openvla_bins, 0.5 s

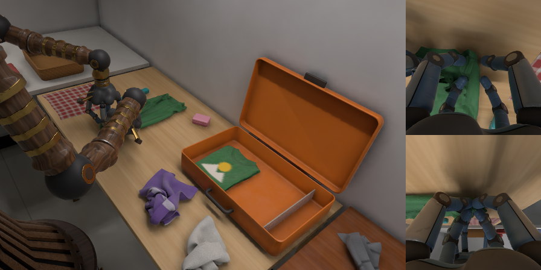R -351 -18 1310, -41 37 83, -88 -38 -27, 7, tips 0 -14 174, 12 -2 173, 0 13 173, -14 -1 173. L -421 -67 1379, -8 78 61, -99 0 -14, 49, tips 0 35 179, 35 0 179, 0 -34 179, -35 0 179. Base. Camera 850, 8 -79 -61

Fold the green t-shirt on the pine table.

128 128 128 128 128 128 0 128 128 128 128 128 128 128 128 128 128 128 128 128 130 129 128 128 128 67 128 128 128 128 128 128 128 127 127 128 128 128 128 128 128
